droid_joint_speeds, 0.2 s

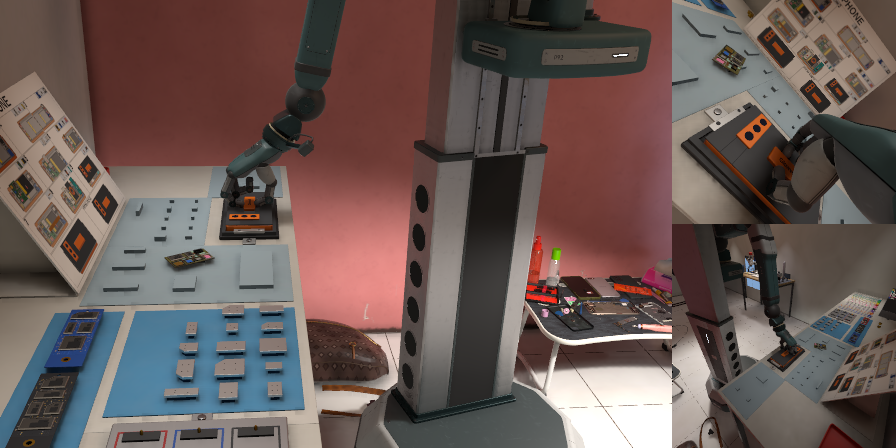R joints 107 68 101 -25 -6, -86 -521 22, -6 4 -100, -21 -98 -3, 8, tips 19 30 107, 18 62 108, 7 45 63. Torso joints 803. Base. Camera 1192 -837 527, -86 34 -38, 35 94 3

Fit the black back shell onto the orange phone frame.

[0.00, 0.03, -0.03, 0.00, 0.00, 1.00, -0.009, -0.086, 0.061, -0.020, 0.076, 0.058, 0.000, 0.000, 0.000, 0.000, 0.000, 0.000, 0.00]
